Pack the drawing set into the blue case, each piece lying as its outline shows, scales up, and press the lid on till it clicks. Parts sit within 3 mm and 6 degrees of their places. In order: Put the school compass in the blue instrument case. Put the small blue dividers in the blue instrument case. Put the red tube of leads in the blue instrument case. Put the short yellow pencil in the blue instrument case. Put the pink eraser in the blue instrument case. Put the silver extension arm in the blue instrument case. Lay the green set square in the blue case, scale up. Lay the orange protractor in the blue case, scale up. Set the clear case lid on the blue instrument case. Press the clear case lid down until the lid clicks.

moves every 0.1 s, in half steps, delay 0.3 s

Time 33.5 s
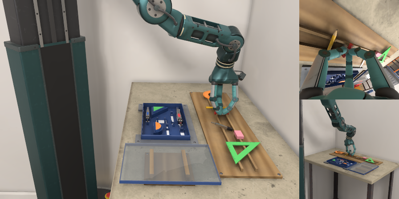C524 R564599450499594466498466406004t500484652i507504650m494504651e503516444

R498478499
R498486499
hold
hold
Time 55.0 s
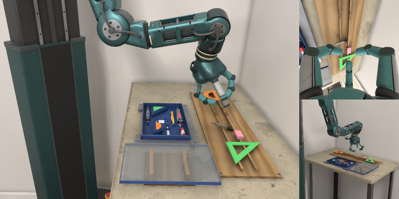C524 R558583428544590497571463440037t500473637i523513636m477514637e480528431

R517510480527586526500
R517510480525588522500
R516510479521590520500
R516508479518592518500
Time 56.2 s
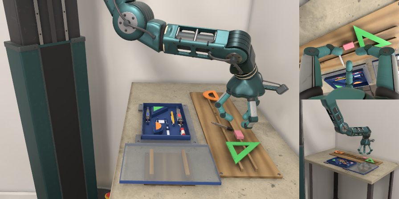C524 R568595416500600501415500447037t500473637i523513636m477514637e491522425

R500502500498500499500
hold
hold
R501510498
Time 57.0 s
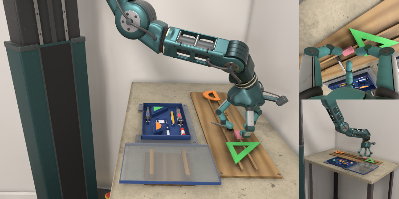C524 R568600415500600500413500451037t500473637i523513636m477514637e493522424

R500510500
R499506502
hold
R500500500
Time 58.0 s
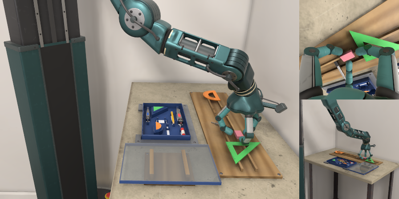C524 R568604415500600500413500451034t500475637i522513636m478513637e495520424

Rt500503500i496498500m505497500
Rt500499499i496498500m501500499
Rt500500499i499500500m502499499
Rt500502498i497498498m505497497
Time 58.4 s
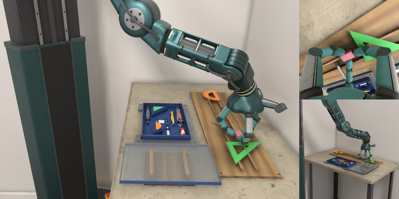C524 R568604415500600500413500451023t500480637i517510636m483510638e495520424

Rt500505497i495497496m507496495
hold
R500496500
R500490500i497498498m507496496
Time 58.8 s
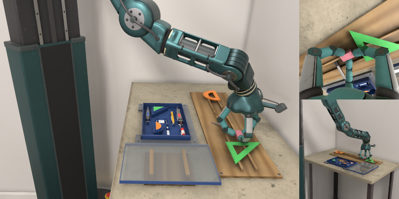C524 R568604415500600500413500451022t500479636i516509636m484509637e495520424

R500484500i499499500m507495496
R500480500t500506497
R500480500
R500482500m507495495
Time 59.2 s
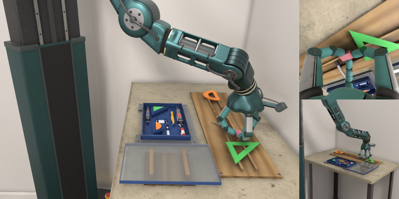C524 R568602415500600500413500451020t500479637i513508634m484509637e494521424

R500488500i499499499m507494494
Ri499498499m507494494
Rt500506496m507494494
Ri499498499m507493494
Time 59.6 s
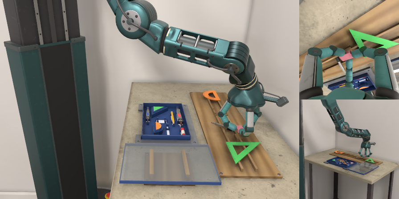C524 R568598415500600500413500451020t500479637i514508635m484509637e492522424

R500500500500498500500t500507496i499498499m508493494
R496496503500488500500i499498500m508493494
R491492504501476498500i498498500m508492494
R482494509500458496500i498498499m508492493
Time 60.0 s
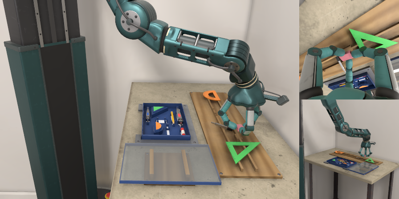C524 R568598415500600500413500450020t500479637i513508634m484509637e492522424

R473498513498438495500t500507495m508492493
R467498516496422491500t500508495i498498498m509491493
R463498519496414491500i498498499m508491493
R460498520494410490500i498498499m508491493
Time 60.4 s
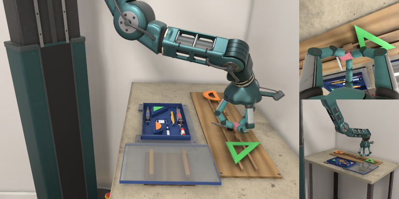C524 R565597417503600500432502426020t500479637i513508635m484509637e490523424

R463498519490408488500i499498499m508491493
R463498519489410487500i499498499m508491493
R463498519486410488500i499498499m508491493
R463496519482410486500i499498499m508491493
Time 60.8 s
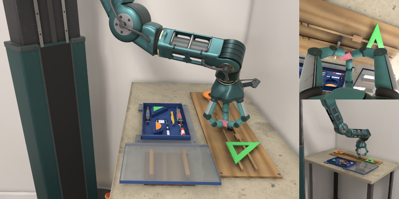C524 R556597421514599499501499400020t500479637i513508635m484509637e487524424

R463496519479412484500i499498499m508491493
R463496519477414483500i499498500m508491493
R463496519474414482500i500498500m508490493
R465496520471414482500i500498500m508490493
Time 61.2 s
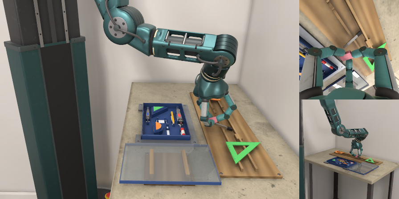C524 R549596425524597498555485418020t500479637i513508635m484509637e482527428

R465498520469414486500i500498500m508490493
R463498519468414492500i500498500m508490493
R463500519467416498500i500498500m508490493
R463502519466416505500i500498500m508490493
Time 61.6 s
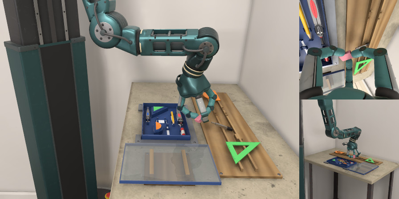C524 R542595429538593498589464471020t500479637i513508635m484509637e470531434

R461504518468414510500i500498500m508490493
R460504520470414514500i500498500m508490493
R460504520471414516500i500498499m508490492
R458504519474414516500i500498499m508490493
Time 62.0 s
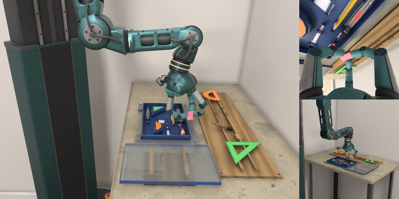C524 R533595433536593500586467538020t500479637i513508636m484509637e462532437

R458504519476412515500i500498500m508491493
R458504521479412514500i501498500m508491493
R458504521481412510500i501498500m508491493
R458504521482410509500i500498500m508491493
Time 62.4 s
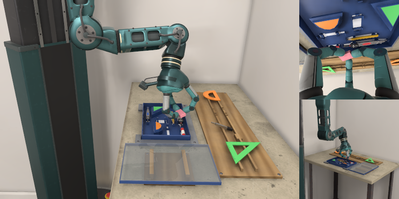C524 R524596437525597501546488588020t500479637i513508635m484509637e454533437

R460506520485410508500i500498500m508491493
R464512517487420507500i500498500m508491493
R469518516491434504500i500498500m508491493
R479524509496458503500i500498500m508491493
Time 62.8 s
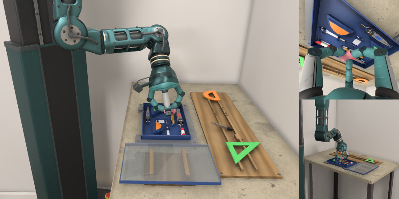C524 R515597442517599501481502598020t500479637i514508636m484509637e442532432

R491528504499482502500i501498499m508491493
R497526501i501498499m508491493
R500522500i501498499m508491493
R502516501i501498500m508491493
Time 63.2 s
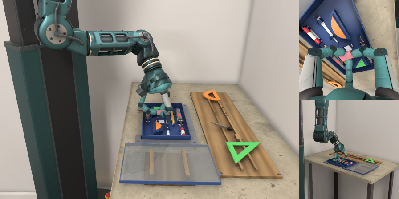C524 R510602444514599502450505586020t500479637i514508636m484509637e437531428

R500512500i501497500m508491493
Ri501498501m508491493
Rt500508494i501498501m508491493
Ri502498502m508491493
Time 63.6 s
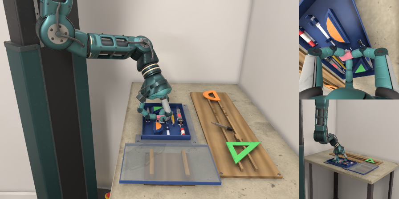C524 R510605444513599502449505586020t500479637i513508634m484509637e437531429

Ri502498501m508491492
R502500501500500500500i502498502m508491493
Ri502498501m508491493
Ri501498501m508491493
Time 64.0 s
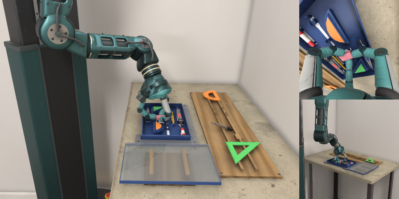C524 R510605444513599502449505586020t500479637i513508635m484509637e437531429

Ri501497500m508491493
R500500500500500500500i501497500m508491493
Ri501497500m508491493
Ri501497500m508491493
Ri501497500m508491493
Rt500508495i501497500m508492493
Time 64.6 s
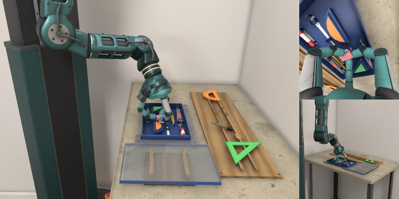C524 R510605444512599502449505586020t500479636i514508636m484509637e438531429

Rt500504498i501499500m504496497
Rt500499500m501500500
Ri501501500m499501500
Rt500498500i502501500m498501500
Rt500497500i503502500m497502500
Rt500496500i504502500m497502500
Rt500498500i505503501m497502500
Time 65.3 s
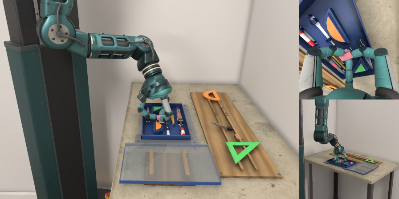C524 R510605444512599502449505586022t500478637i514508635m483510637e438531429

hold
Ri504502501
hold
R498498499i503502501
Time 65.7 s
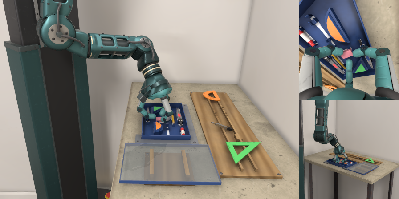C524 R510605444512599502449505586029t500475637i517510635m480511637e438531429

R498492499499502497500
R498480499
R500466500501500498500
R512460499500500509500m499500500
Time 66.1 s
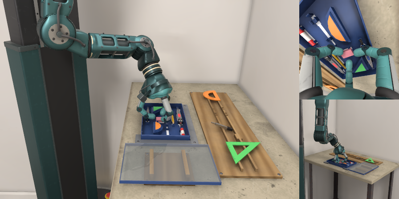C524 R510604444513599501450505586031t500475637i519511636m479512637e437531429

R527464501497500523500
R529476501497500523500
R515490501500500513500
hold
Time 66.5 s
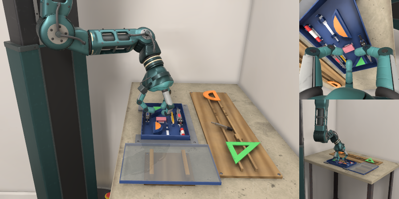C524 R512597444506600501450502586032t500475637i521512636m479512637e441532431

hold
hold
hold
R503486499498502499500t500504500i497499501m504498500
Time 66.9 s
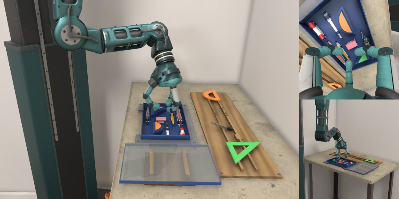C524 R514596444500600501450499586032t500475637i521512636m479512637e445532433

R505470498499508497500t500502499i499499499m502499498
R514446494503528490500t500504498i496497498m505497497
R522428489505550482500t500503500i497498500m502499500
R530430486509570475500t500501499i497498499m503498499
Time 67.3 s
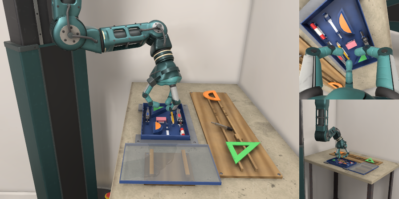C524 R515593444501600500452500588028t500477637i520511637m481511637e445532433

R535444485514582469500t500500501i500500501m500500501
R536456483521584464500t500501500i499499500m501499500
R534464482526580459500t500503499i496498498m504498498
R531472484531578458500t500501500i499500500m500500501
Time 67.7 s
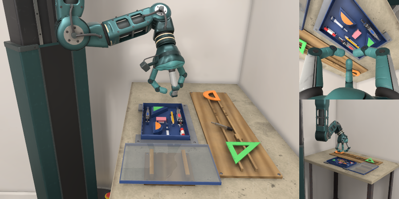C524 R521578441520598502498498600023t500479636i517510635m484509635e448533435

R526478489537576459500t500500501i501501501
R523484490543576466500
R523486491549576471500
R521490495552576478500
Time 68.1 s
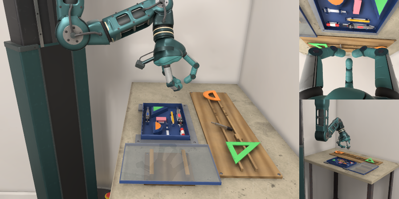C524 R529572438550586503549468581020t500481636i515509635m484509636e446533435

R520494497556576484500
R521494495558574492500
R519496494560574498500
R520500497559574504500
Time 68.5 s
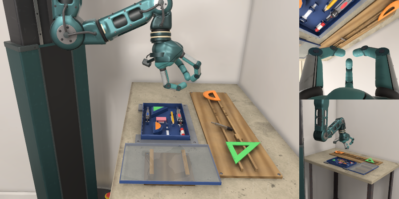C524 R534569437566575500573436526022t500480637i517510636m484509636e445532436

R522504498558574510500
R525508495556574518500
R529510493552574525500
R531514492545574535500
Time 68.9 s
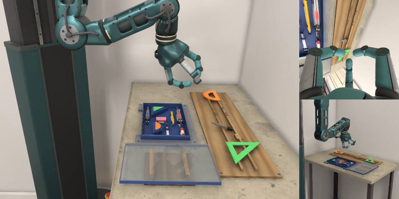C524 R538569436563577497569442457022t500480637i517510636m484509636e450533437

R536518487538574545500
R545522483529570556500
R554524479523564564500
R555522477514552559500
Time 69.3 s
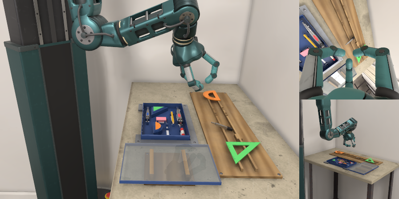C524 R544573434540592496541478411022t500480637i517510636m484509637e466532434

R551520477507540551500
R537516481504528540500
R524508488501520528500
R513504493500512513500
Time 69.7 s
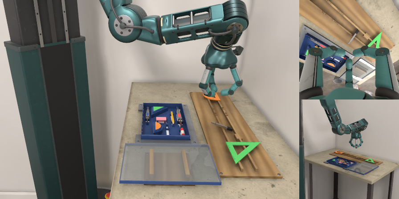C524 R556578428493600500504500400022t500480637i517510636m484509637e493522427

hold
hold
hold
R500506500
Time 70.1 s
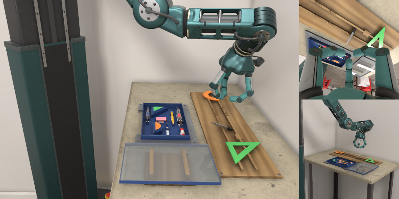C524 R558579427483599501496501400022t500480637i517510636m484509637e503515424

R500518500e500518500
R500534500e500536500
R500548500e502544501
R500552500e502542501
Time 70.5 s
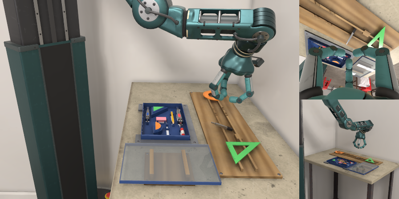C524 R558580427484599501496501400022t500480637i517510636m484509637e503516424

R500546500e502540501
R500540500e500540500
R500538500e500540500
R500532500e500542500
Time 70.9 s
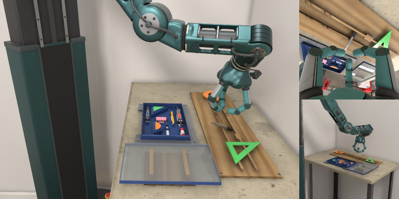C524 R558592427483599501496501400022t500480637i517510636m484509637e503526424

R500518500e499534502
hold
hold
hold
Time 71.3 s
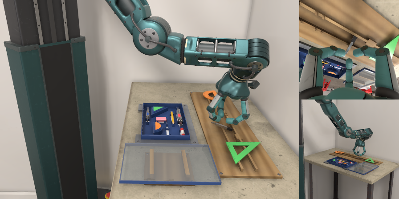C524 R558598427484599501496500400022t500480637i517510636m484509637e503534424

hold
R501512498
R501524498498500499500
R499526497
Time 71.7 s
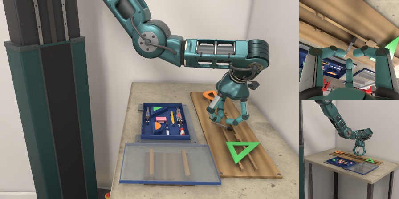C524 R558597427484599501496501400022t500480637i517510636m484509637e503534424

R500524500
R500518500
R500512500
hold
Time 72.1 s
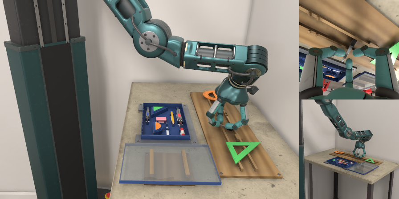C524 R558603427484599500496500400022t500480637i517510636m484509637e503534424

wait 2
Rt500505500i496498500m504497500
hold
Rt500505500i496498500m505497500
Rt500504500i496498500m504498500
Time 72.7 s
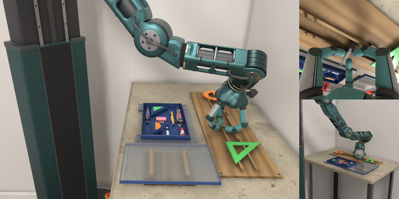C524 R558604427484599500496500400022t500480637i517510636m484509637e504533424

Rt500500499i499499499m501499499
Rt500502497i496498497m504498496
Rt500505496i494496495m507496494
Rt500506496
